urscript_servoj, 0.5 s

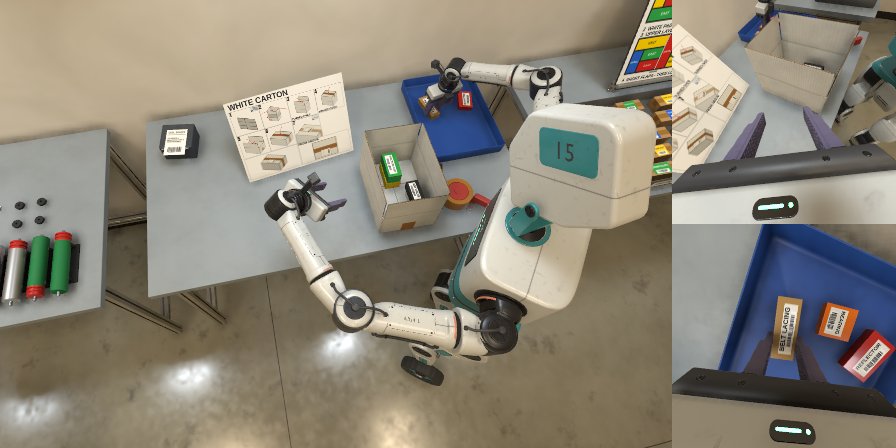R joints 103 79 -127 74 -86 59 33, 435 -628 23, 14 -11 -98, -61 -79 0, 39. L joints 95 23 -90 55 -44 82 -75, 556 25 254, -19 -68 -71, -96 27 0, 70. Torso joints 399. Base. Camera 297 530 1264, 18 -38 -91, -89 -46 1
servoj([1.7907, 1.3777, -2.2084, 1.2869, -1.5069, 1.0302, 0.5683]) # right
rq_move(177) # right
servoj([1.6648, 0.4000, -1.5652, 0.9615, -0.7689, 1.4286, -1.3082]) # left
rq_move(115) # left
set_torso([0.399])
set_base([0.000, 0.000, 0.0000])

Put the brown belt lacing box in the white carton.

servoj([1.8540, 1.4098, -2.1701, 1.3206, -1.5443, 1.1221, 0.5651]) # right
rq_move(254) # right
servoj([1.6652, 0.4035, -1.5649, 0.9666, -0.7690, 1.4272, -1.3071]) # left
set_base([0.000, 0.000, 0.0001])
